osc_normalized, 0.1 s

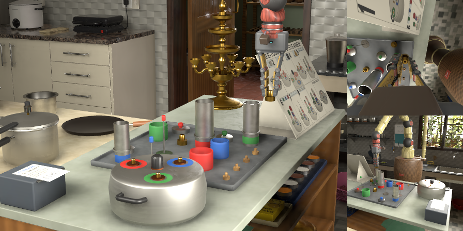R 499 -132 177, 0 0 -100, -99 -16 0, 16. Base. Camera -153 1505 571, 50 -82 -26, -85 -52 -1

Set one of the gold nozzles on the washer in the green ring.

[-0.028, 0.062, 0.136, 0.000, 0.000, 0.077, 0.86, 0.000, 0.000, 0.000]
